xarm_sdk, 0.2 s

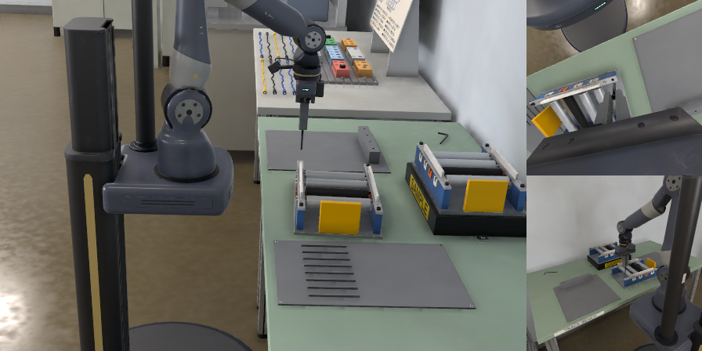R 351 56 163, 0 0 -100, 8 100 0, 8. Base. Camera 183 -1636 756, 4 92 -40, 100 -3 4
arm.set_servo_cartesian([350.6, 56.5, 163.3, 180.0, -0.1, 175.5])
arm.set_gripper_position(65)
base.move(0.0, 0.0, 0.0)

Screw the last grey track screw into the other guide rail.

arm.set_servo_cartesian([348.4, 51.3, 149.1, 180.0, -0.1, 177.0])
arm.set_gripper_position(3)
